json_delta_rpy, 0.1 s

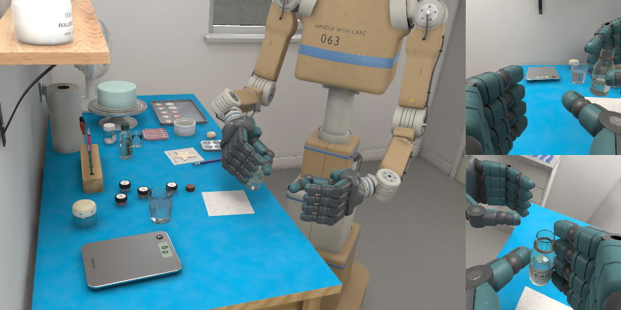R 603 -80 150, 57 70 -43, 82 -51 25, 30, tips 0 -31 179, 43 25 183, 14 25 183, -14 25 183, -43 25 183. L 629 75 123, 73 -69 0, -69 -73 -1, 53, tips 0 41 181, 43 -38 183, 14 -38 183, -14 -38 183, -43 -38 183. Camera 1689 342 730, -82 -38 -42, -45 89 7

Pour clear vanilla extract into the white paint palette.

{"right": {"position": {"x": -15.6, "y": -13.7, "z": -2.3}, "rotation": {"roll": -4.0, "pitch": -1.5, "yaw": 3.1}, "grip": 0.09}, "left": {"position": {"x": 0.0, "y": -0.1, "z": 0.0}}}
